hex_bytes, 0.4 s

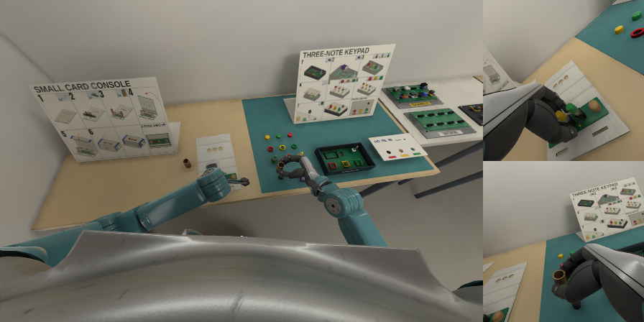R 143 516 278, -77 57 29, 36 0 93, 18, tips 16 32 124, 21 64 125, 4 64 124. L -91 572 261, 0 100 1, 34 1 -94, 31, tips 15 -24 125, 22 -70 126, 5 -70 125. Base. Camera 601, 0 86 51, 100 0 0

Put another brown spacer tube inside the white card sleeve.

800800800800800800F7D80080080080080080080080080078376D61380080382BAA48008008008007F48008007F4801800800800
